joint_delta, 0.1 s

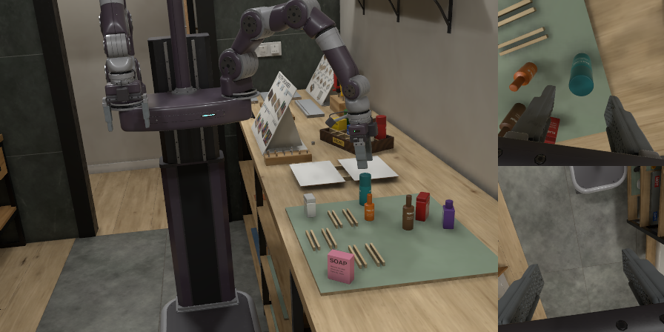R joints -5 -14 31 121 0 41 5, 307 -165 316, 0 0 -100, 0 100 0, 94. L joints 45 36 31 80 -5 25 17, 374 518 151, 6 11 -99, -85 52 1, 60. Torso joints 863. Base. Camera 1823 11 705, -93 10 -34, 13 99 -7

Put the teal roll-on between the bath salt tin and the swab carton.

L500504501498500498500500 B500500500
